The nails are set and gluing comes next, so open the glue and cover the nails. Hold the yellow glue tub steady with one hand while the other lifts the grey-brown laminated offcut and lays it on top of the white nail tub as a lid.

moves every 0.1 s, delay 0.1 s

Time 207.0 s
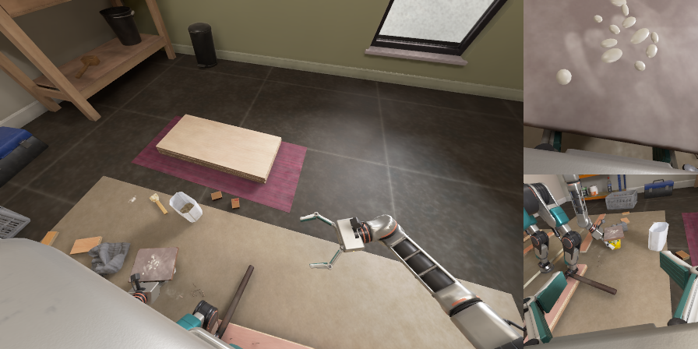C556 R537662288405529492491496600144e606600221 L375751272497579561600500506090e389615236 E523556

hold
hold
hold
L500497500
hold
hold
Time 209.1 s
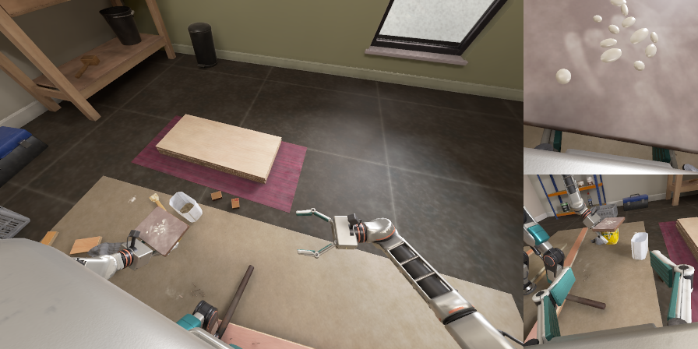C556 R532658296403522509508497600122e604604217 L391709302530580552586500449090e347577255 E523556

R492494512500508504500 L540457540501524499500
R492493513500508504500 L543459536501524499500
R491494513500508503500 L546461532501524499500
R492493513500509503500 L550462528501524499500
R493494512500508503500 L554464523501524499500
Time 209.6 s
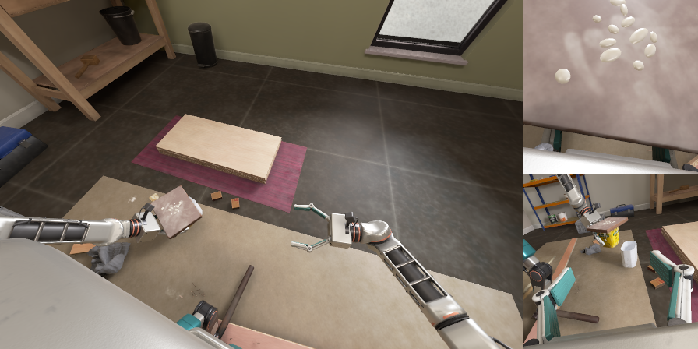C556 R528655302403517520520498598122e601607214 L408693318547580538563500423090e345566268 E523556

R493494511500508503500 L556466519501524499500
R494494511500507503500 L559468514501524499500
R494495509500506503500 L562469510501524499500
R495496508500506503500 L565471506501523499500
R495496508500505502500 L567472503501523498500
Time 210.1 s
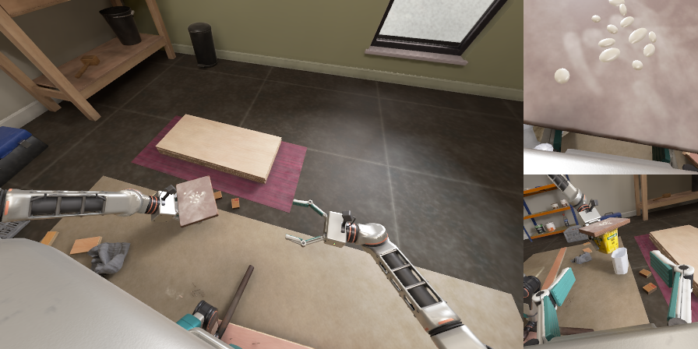C556 R526653306405513530530499596122e599609211 L431681325556580519533500405089e347566276 E523556

R496497506500504502500 L567475499501523498500
R497497505500503501500 L568476497500524498500
R498498504500503501500 L568477495500523498500
R498498503 L568477495500523498500
L567478495500523498500
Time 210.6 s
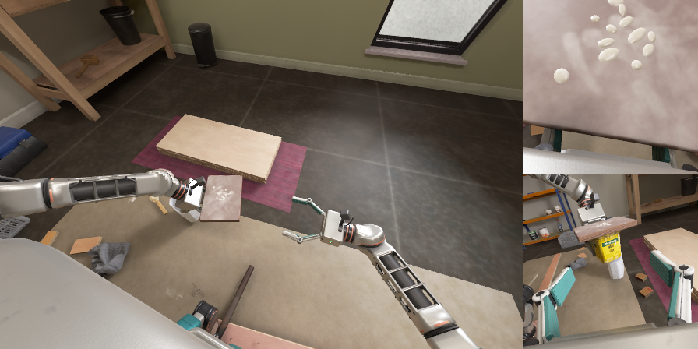C556 R524652309407511535535500594122e596611210 L458672324560580499499500400089e357576283 E523556

L565479495500522499500
L558481496500520499500
L549483497500516499500
L537486497500512498500
L526490498500509498500
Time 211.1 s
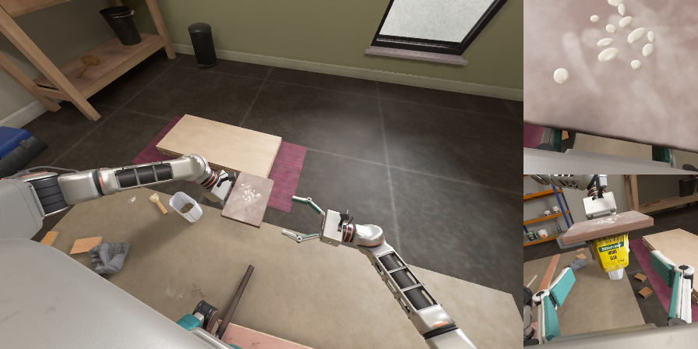C556 R524652309407511535535500594122e596611209 L483665323557580482470500405089e374586294 E523556

L515493498
hold
hold
hold
R492501503
R483502507
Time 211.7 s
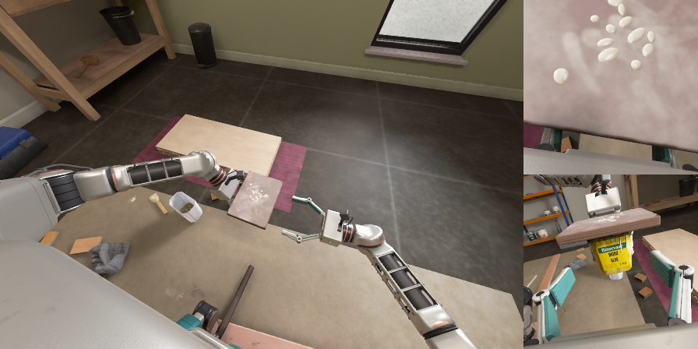C556 R524652309407511535535500594122e596611209 L488664322556580478464500407089e380588297 E523556

R470504512500499500500
R461505516500498500500
R458505518
R458505517500498500500
R464504514
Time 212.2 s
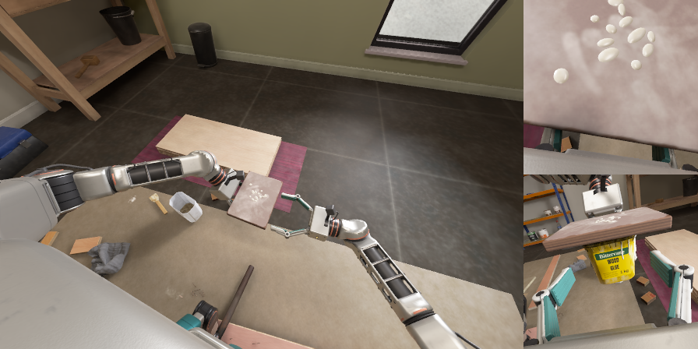C556 R512653314406510533534500594122e588612216 L488664322557580479464500407089e380588297 E523556

R469503512
R473503510
R474504509
R476503508
R480502507
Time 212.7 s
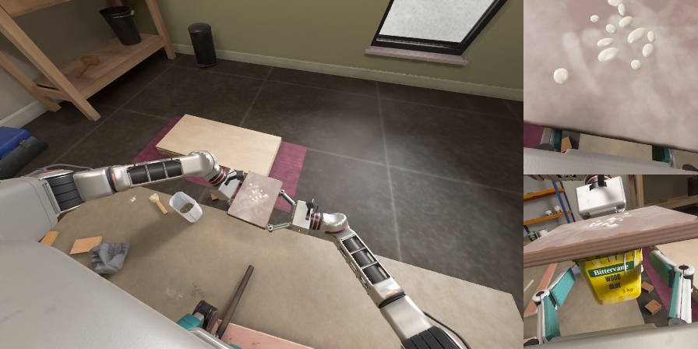C556 R499655319406510532533500595122e579612224 L488664322557580479465500407089e380588297 E523556

R487501505
hold
hold
R500500500500500500463
hold
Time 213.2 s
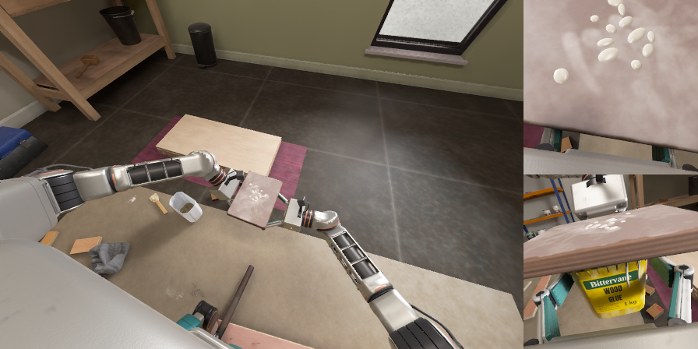C556 R494656321406511532533500595122e575611226 L488664322557580479465500407089e380588297 E523556

hold
hold
hold
hold
hold
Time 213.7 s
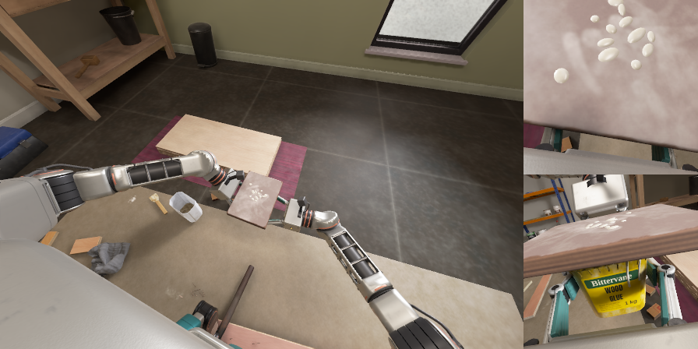C556 R494656321406511532532500595093e575611226 L488664322557580479465500406088e380588297 E523556

hold
L501499499500500499511
hold
L500500499
hold
L494500502
L486498505
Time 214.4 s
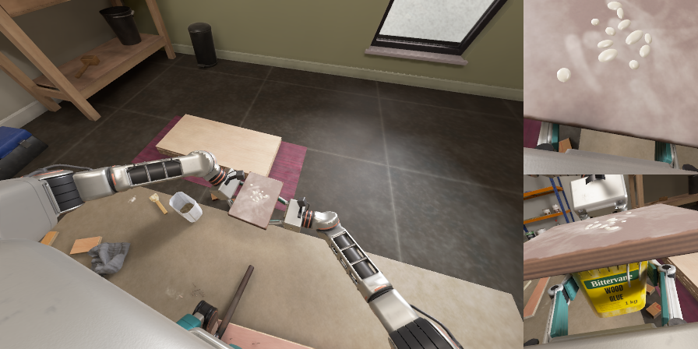C556 R494657321406511532533500595094e574611226 L488663322557579479465500406099e380589297 E523556

L474495510
L461491514
L452486518501501501513
L448479520501502503500
L454468518503504507500
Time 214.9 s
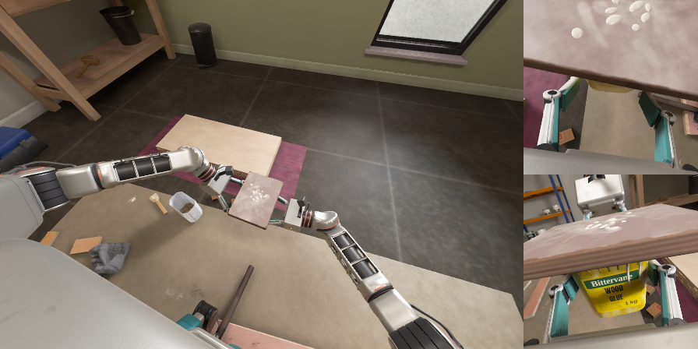C556 R494656321406511532533500595094e575611226 L477661326557579479465501406099e373583296 E523556

L466455513505507511500
L478446508507510514500
L487443504508513516500
L494450501509515515532
L501462497511517513500
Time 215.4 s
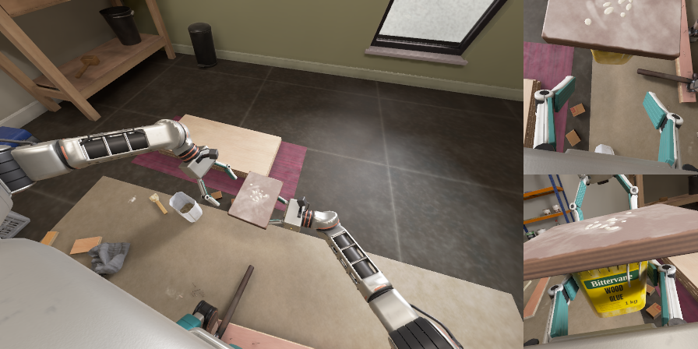C556 R494656321406511532533500595094e574611226 L463644332543588480455502411112e366570300 E523556

L508476495512519510500
L513487493512521507500
L516493492511521505500
L516495492511521504500
L517496491512521504500
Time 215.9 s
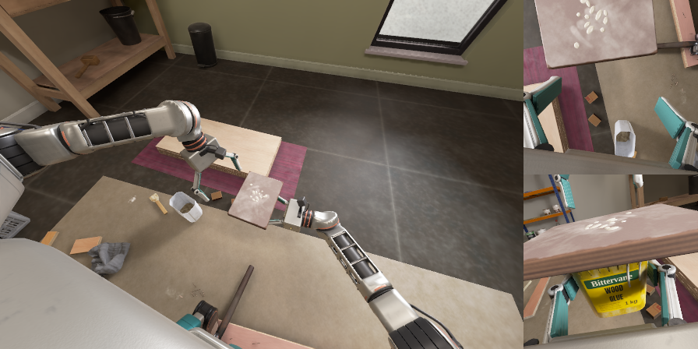C556 R494656321406511532533500595094e574611226 L466633330526596486433507426144e371567307 E523556

L517496491512521504500
L517496491512521504500
L517496492512521504500
L517496492512521504500
L517496492512521504500
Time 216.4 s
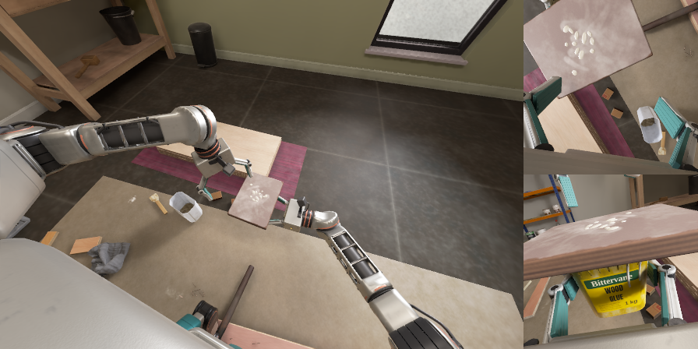C556 R494656321406511532533500595094e575611226 L473631326517598496413513452144e379570311 E523556

L517495491512521504500
L517495491512521504500
L517496491512521504500
L517496492512520504500
L517496491512520505500
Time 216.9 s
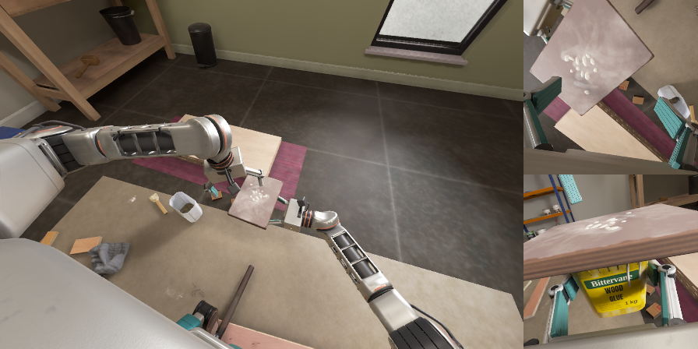C556 R494656321406511532533500595094e575611226 L480630323512599509403514483144e388572314 E523556

L517495491512520505500
L517495491512521504500
L517495492511521504500
L516496492511520504500
L516496492511519504500
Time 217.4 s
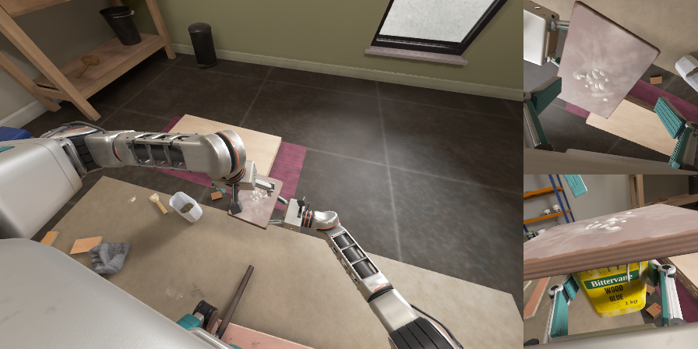C556 R494656321406511532533500595094e575611226 L487628320511597522401508514144e397575317 E523556

L513497493509516503500
L511497495507512502500
L507498497504508501500
hold
L501499499501502500500
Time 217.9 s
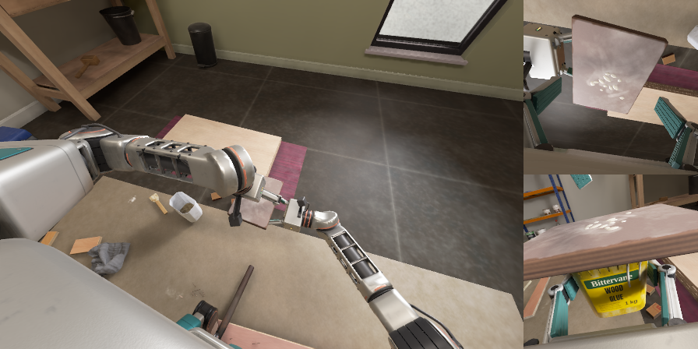C556 R494656321406511532533500595094e575611226 L493627317512594531406501535144e404576318 E523556

hold
hold
hold
L501505502
L502510504
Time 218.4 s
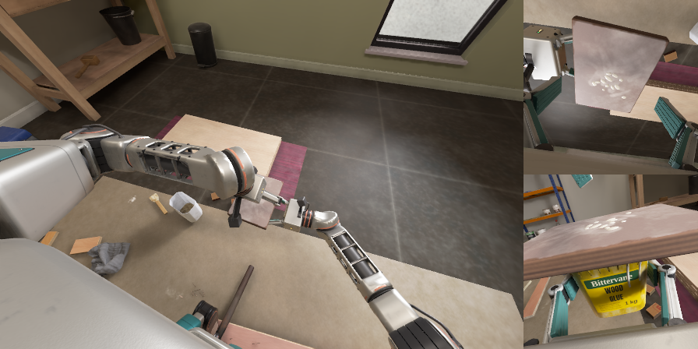C556 R494656321406511532533500595094e575611226 L493627317513594532407500537144e404576318 E523556

L503515506
L504516507
L503515506
L503512504
L502511503
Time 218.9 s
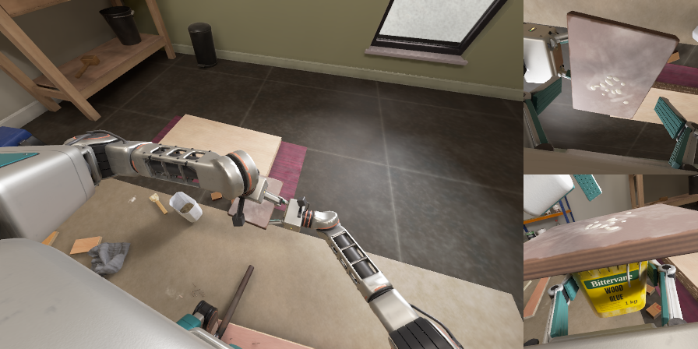C556 R494656321406511532533500595094e575611226 L494633319513594532407500537144e404579316 E523556

L501510502
L501510502
L501510502
L501510502
L501510502
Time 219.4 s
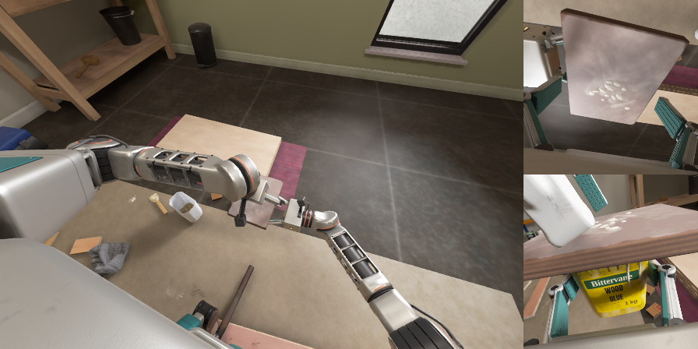C556 R494656321406511532533500595094e575611226 L495637320513594532407500537144e403581315 E523556

L501511502
L501512503
L501513503
L501512503
L501509502
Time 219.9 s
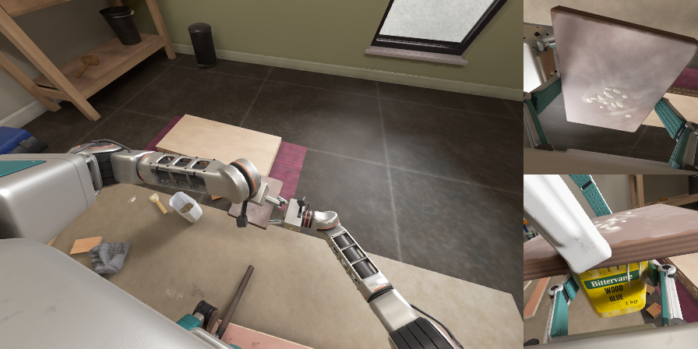C556 R494656321406511532533500595094e575611226 L495642322513594532407500537144e403584313 E523556

hold
hold
L500500499500500500486
hold
hold
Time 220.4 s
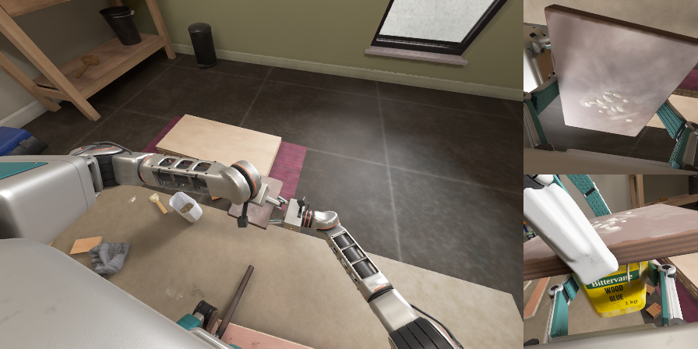C556 R494656321406511532533500595094e575611226 L495644322513594532407500537140e403585313 E523556

L500499500
L500498500
L500490500
L500481500
L500474500
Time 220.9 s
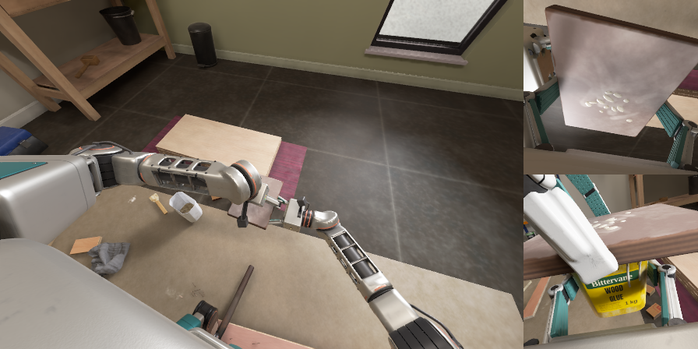C556 R494656321406511532533500595094e575611226 L495643322513594532407500537139e403584313 E523556

L500474500
L500481500
hold
hold
hold
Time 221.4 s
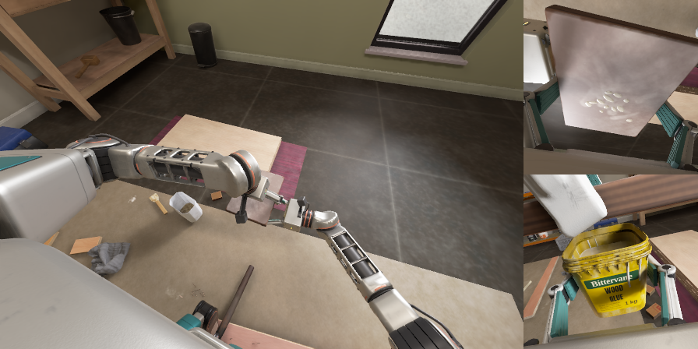C556 R494656321406511532533500595094e575611226 L495635322513594532407500537139e404581315 E523556

hold
L492499502500497500500
L481499506500495500500
L465500511500491500500
L453500515500488500500
L443500517500485500500
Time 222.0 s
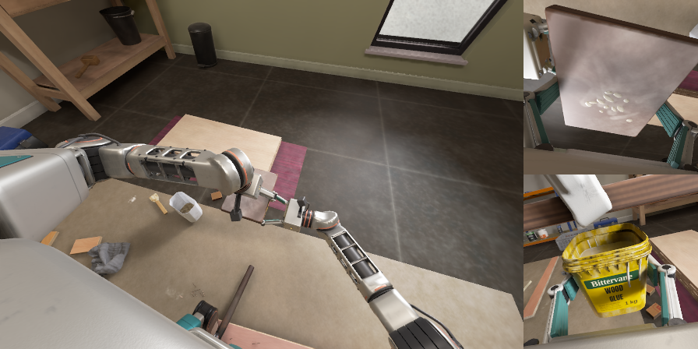C556 R494656321406511532533500595094e575611226 L488635324511594533405500531139e399580315 E523556

L437500519500483500500
L434501520500482501500
L433503520500482501500
L434506520500482501500e452474481
L434511520501481500500e455474479
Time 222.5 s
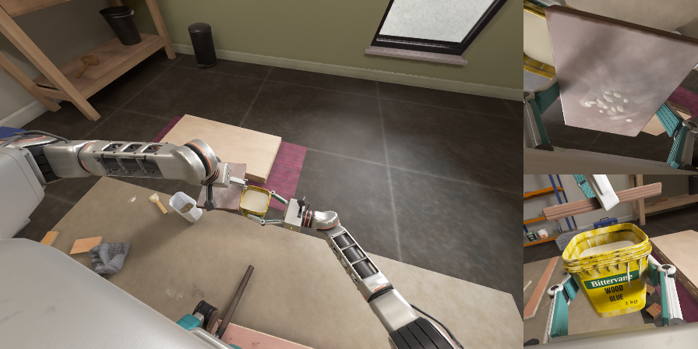C556 R494656321406511532533500595094e575611226 L462637332503594534400500507139e378573308 E523556

L436517520501480500500
L438524519500480501500
L441530518500480501500
L445535517500480501500
L448541515501480500500
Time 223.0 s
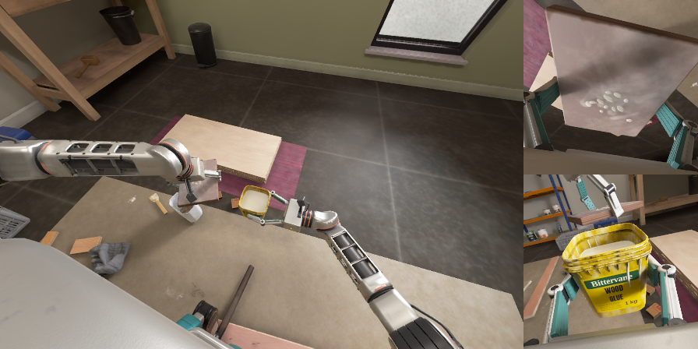C556 R494656321406511532533500595094e575611226 L437646340493594533402500479139e363564300 E523556

L452546514501480500500
L456551512500480500500
L459553512500480500500e502512495
L461555511500481500500e506515497
L462555511501481500500e508517498
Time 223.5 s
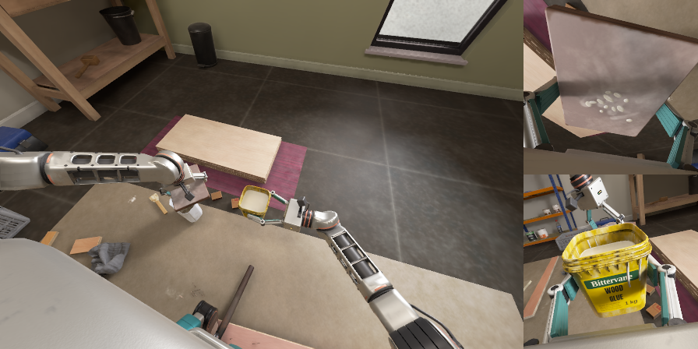C556 R494656321406511532533500595094e575611226 L417666346483594530413500451139e359566295 E523556

L462555511501481500500e510520498
L462555511501481500500
L462554511500481500500
L462554511500481500500
L463553511501481500500
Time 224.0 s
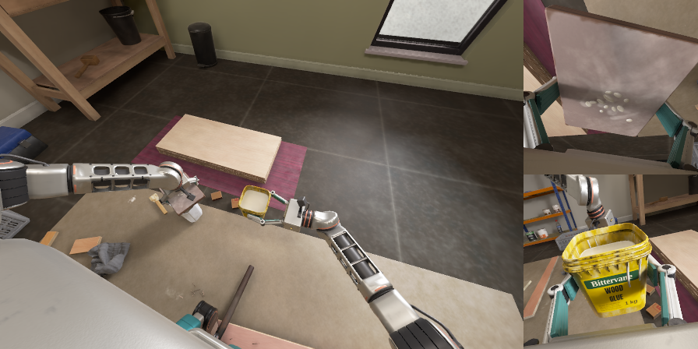C556 R495657317406511533533500594094e575613222 L403691348476594524429500430139e365576292 E523556

L465552509501483500500
L471546508501486500500
L479540506501489500500e526523502
L487535504500493500500
L494531502
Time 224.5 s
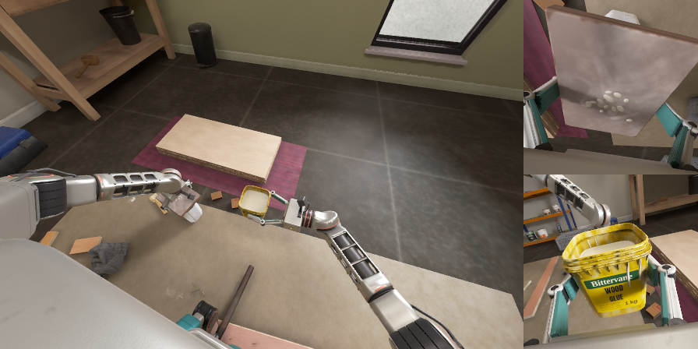C556 R495657317406511533533500594094e575613222 L390712351471594519446500416139e375588291 E523556

L498525501
L500519500
L500513500501500500500
L500510500
L501506500
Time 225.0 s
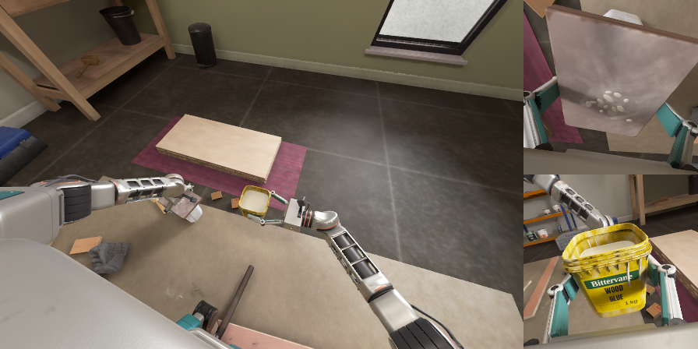C556 R494656321406511532533500595094e575611226 L388720354471594518448500415139e383593294 E523556

hold
hold
hold
L500501500499500500510
hold
hold
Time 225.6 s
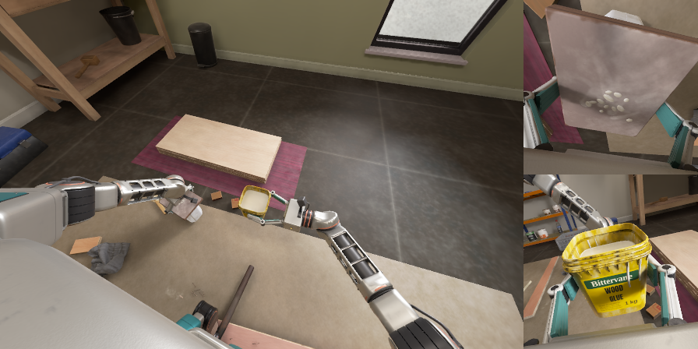C556 R494656321406511532533500595094e575611226 L388721355471594518448500414144e384595294 E523556

hold
L501495499
L503486499
L504475498
L505465497
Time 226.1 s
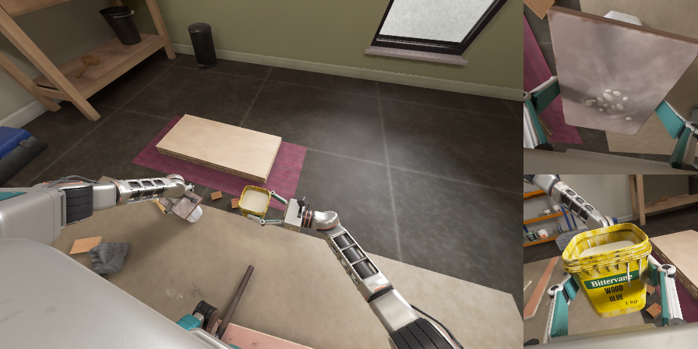C556 R494656321406511532533500595094e575611226 L388719354471594518448500414144e384594294 E523556

L507460496500500499500e469473501
L509457495499499498500
L517457493498499496500
L527459490495497492500
L539460488493496487500
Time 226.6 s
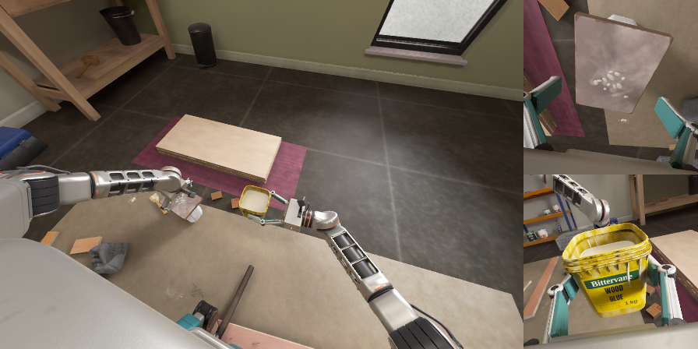C556 R494656321406511532533500595094e575611226 L392703352473595517449501414144e372584294 E523556

L547460486491496484500
L552459485490495482500
L555459484490495481500e490480506
L556460484489495481472
L557461484489496480500
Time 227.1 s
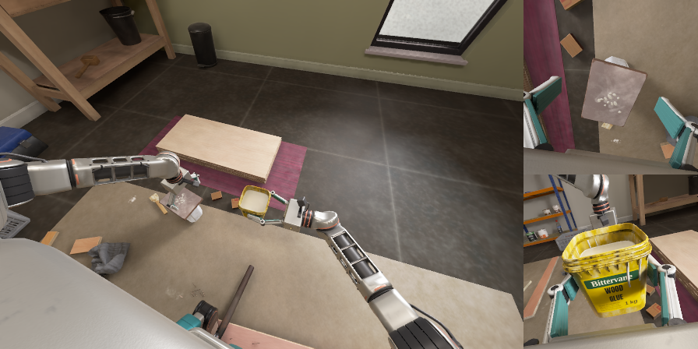C556 R494656321406511532533500595094e574611226 L412686346495600505455502411144e365575295 E523556

L558462484489496479500
L558464484490496479500
L559465484490496478500
L560466483490497478500
L560467483490497478500
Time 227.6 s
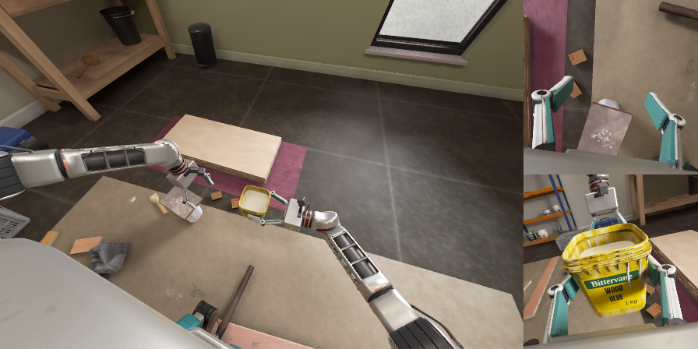C556 R494656321406511532533500595094e575611226 L436671340523597491460501408116e363571296 E523556

L561468482490497478500
L559472483491498479500
L555477484492498481500
L549484485494499485500
L542492486496499490500
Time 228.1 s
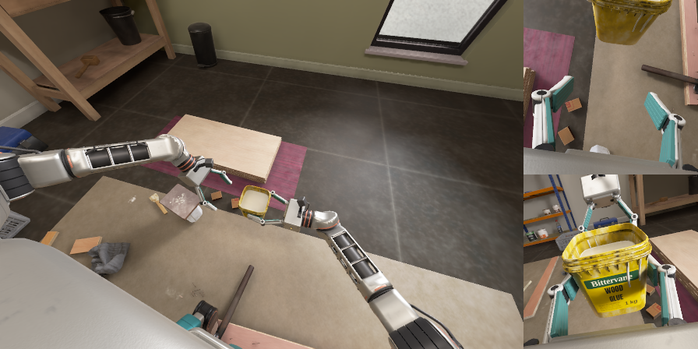C556 R494656321406511532533500595094e575611226 L460659333550584481463500407116e365573297 E523556

L537498487498499494500
L533503488499499496500
L531506488
L530509489
L531510489e519513506
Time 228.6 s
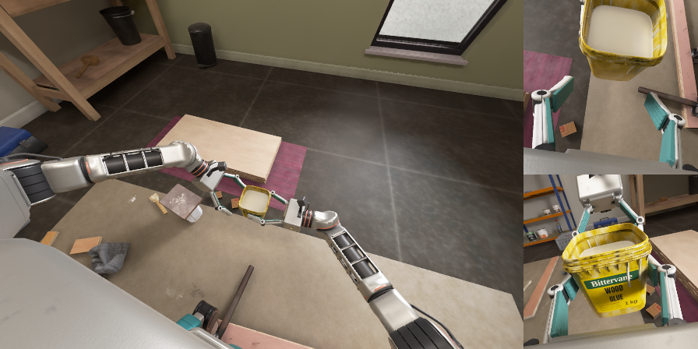C556 R494656321406511532533500595094e575611226 L475659328557579479465500406116e370579297 E523556

L530510489
L528509489
L525508490500500500500
L518506493
L511503496
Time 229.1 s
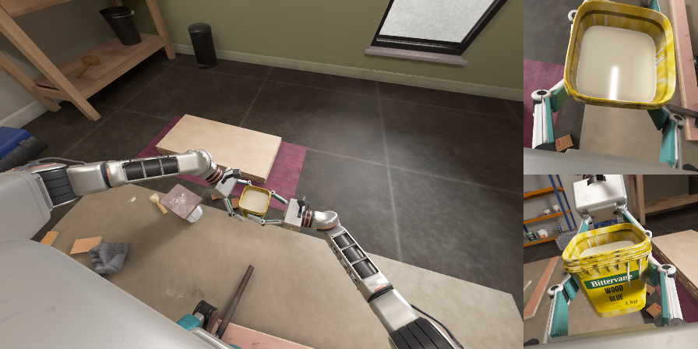C556 R494656321406511532533500595094e575611226 L486663323557579479464500407116e378585299 E523556

hold
L501500499
L500500499500500500460
hold
hold
hold
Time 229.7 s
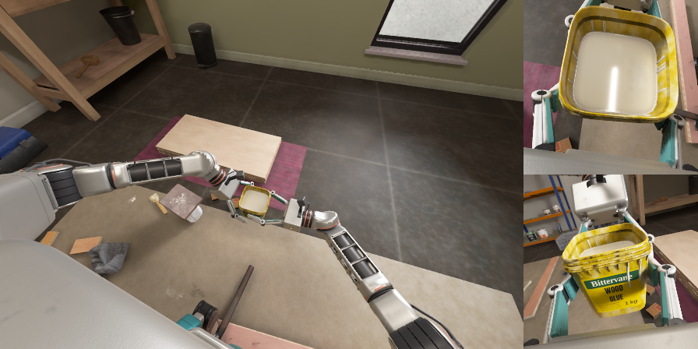C556 R494656321406511532533500595094e575611226 L488664322557579479464500407116e380586299 E523556

hold
hold
hold
hold
R500498500500500500532
hold
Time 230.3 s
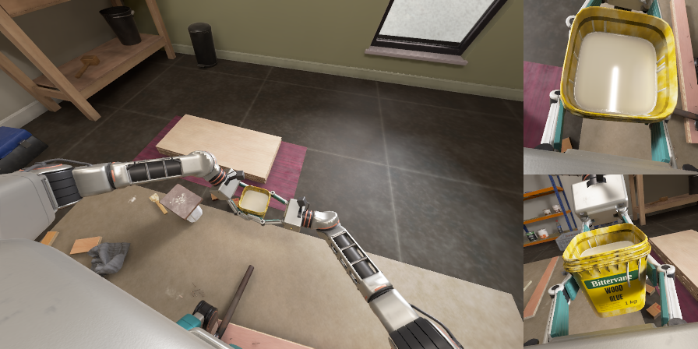C556 R494656321406511532533500595093e575611226 L488664323557579479465500406088e380586299 E523556

hold
hold
hold
hold
R504500498 L496497502
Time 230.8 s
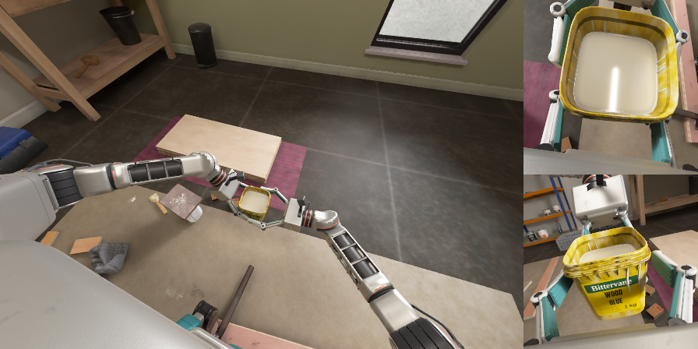C556 R494655321406511532532500595125e575611226 L488665322556580479464500407089e380586299 E523556

R511499496 L487497506
R522498492 L473498509500499499500
R533496489 L459501511500496499500
R539495486 L446506510500491500500
R542495485 L439512507500486500500
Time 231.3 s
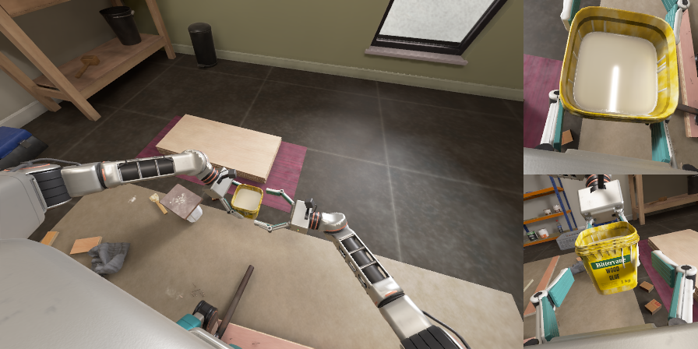C556 R501655318406511533533500594125e579612223 L479665325557579480467500406089e376584298 E523556

R538495486 L434517504500483500500
R530496489 L433519503500481499500
R520497493 L432519502500481500500
L431519502500480500500
L432520500500480500500
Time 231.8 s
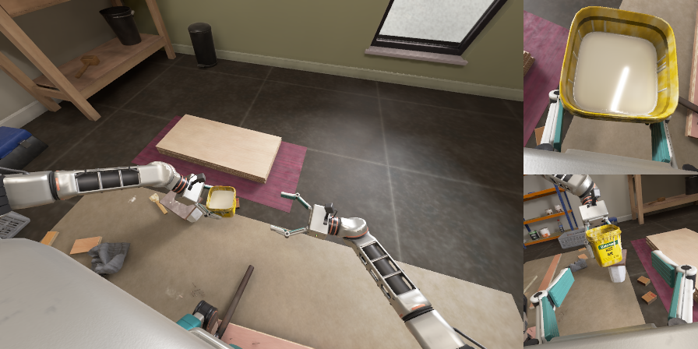C556 R514653314406511532533500595125e590611217 L452673327561579495491500400089e359575287 E523556

L432521498500479500500
L434523495500478500500
L435525491500477500500
L438528487500477500500
L442530482500477500500
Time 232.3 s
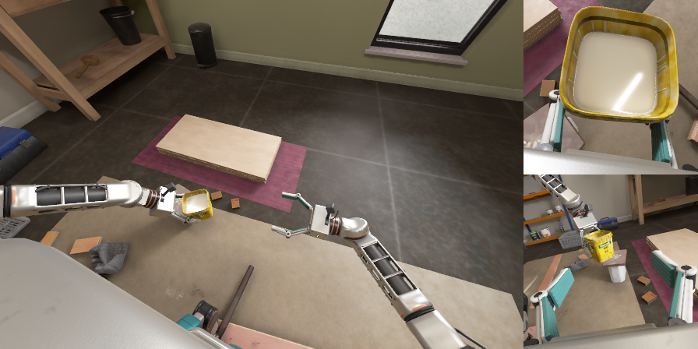C556 R515653314406511532532500595125e590611217 L425683325560579514522500403089e348567277 E523556

L446531478500476500500
L450532474500476500500
L454532471500475500500
L457533468500475500500
L461534465500475500500
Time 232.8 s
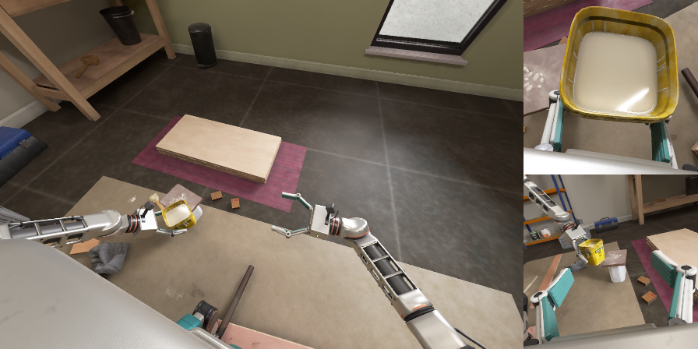C556 R515653314406511532532500595125e590611217 L404696315551579533554500416089e345573257 E523556

L464535463501476500500
L467536460501476500500
L470536459501475500500
L472536457500475500500
L473536457500475500500
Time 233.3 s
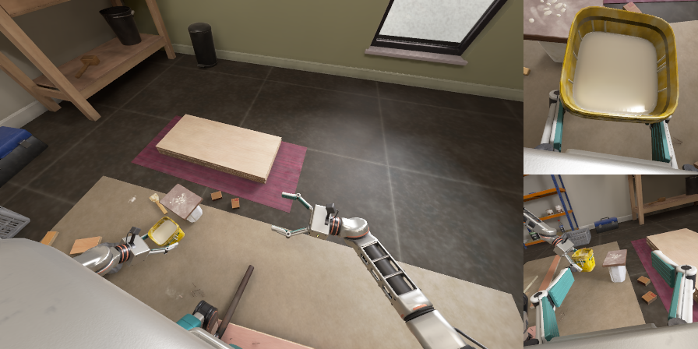C556 R515653313406511532532500595125e590611217 L389711300536579549580500440089e353586227 E523556

L474536458500476500500
L475537459501476500500
L477538461501476500500
L480541462500475500500
L486542466500475500500
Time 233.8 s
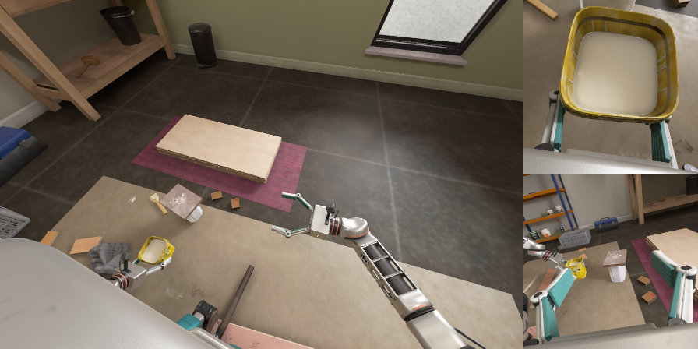C556 R515653314406511532532500595125e590611217 L377727283517579559596500471089e376600207 E523556

L493545472500476500500
L500543478500479500500
L505537484500483500500
L506528491500488500500
L505520496501493500500
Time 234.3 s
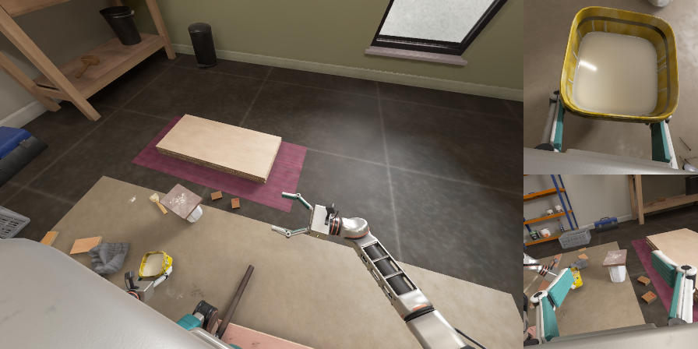C556 R515653313406511532533500595125e590611217 L374745272499580561600500502089e399614212 E523556

L502514500501496500500
L501511500
L501508501
hold
hold
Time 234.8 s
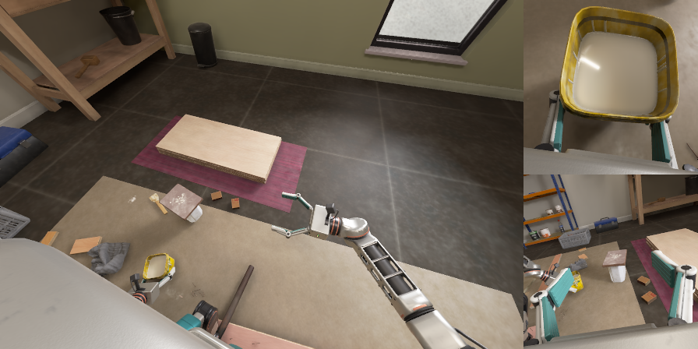C556 R515653314406511532533500595125e590611217 L375750272495579561600501507089e403619225 E523556

hold
R500500500
hold
L500500500500500500500
hold
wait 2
